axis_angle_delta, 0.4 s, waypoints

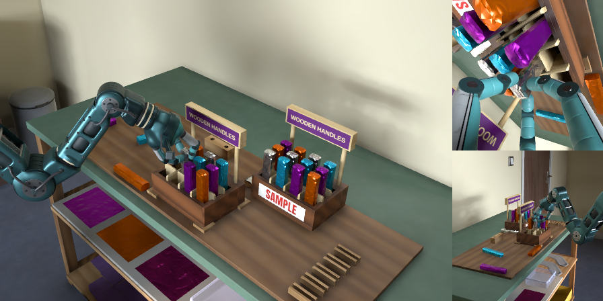R 614 9 153, 43 24 -87, -80 54 -25, 19, tips 0 -23 152, 7 4 150, -20 11 152. Base. Camera 436 -1001 834, 23 80 -55, 96 -26 2

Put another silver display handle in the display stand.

position: 0.0 0.0 -0.7; gripper: 0.4; thumb: -0.1 1.5 -0.7; index: -0.4 -0.1 -0.2; middle: 1.6 -1.5 -1.1
base: 0.0 0.0 0.0
